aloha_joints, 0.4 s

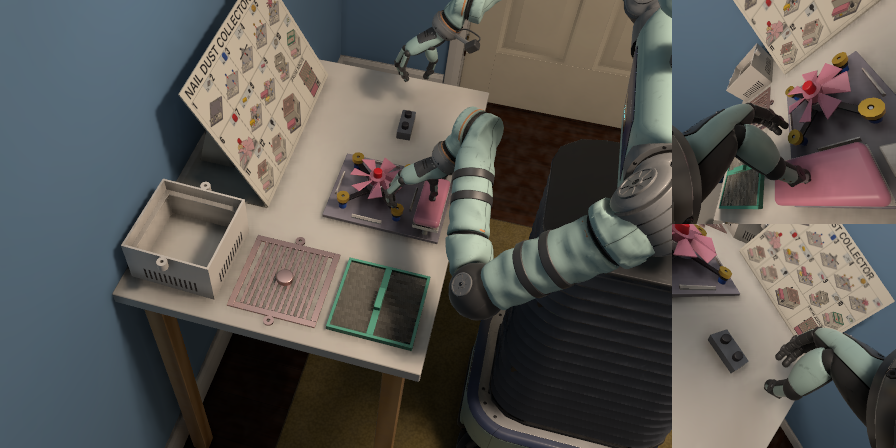R joints 58 82 -68 117 64 -50 63, 495 -279 98, 0 0 -100, 96 29 0, 30, tips 13 18 104, 20 60 105, 5 60 105. L joints 49 20 -56 114 75 -157 158, 430 44 71, 0 0 -100, -91 -41 0, 63, tips 12 -1 104, 20 -76 105, 5 -76 105. Torso joints 221. Base. Camera 324 983 1166, 16 -60 -78, -96 -27 1
[0.847, 0.355, -0.979, 1.988, 1.309, -2.735, 2.755, 0.78, 0.012, -0.001, 0.104, 0.020, -0.076, 0.105, 0.005, -0.076, 0.105, 1.013, 1.426, -1.178, 2.039, 1.109, -0.869, 1.101, 0.37, 0.013, 0.018, 0.104, 0.020, 0.060, 0.105, 0.005, 0.060, 0.105, 0.221, 0.000, 0.000, 0.000]

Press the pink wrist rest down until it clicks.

[0.850, 0.367, -1.013, 1.966, 1.245, -2.648, 2.712, 0.77, 0.012, -0.002, 0.105, 0.020, -0.076, 0.105, 0.005, -0.076, 0.105, 1.015, 1.423, -1.180, 2.033, 1.114, -0.868, 1.096, 0.37, 0.013, 0.018, 0.104, 0.020, 0.060, 0.105, 0.005, 0.060, 0.105, 0.220, 0.000, 0.000, 0.000]
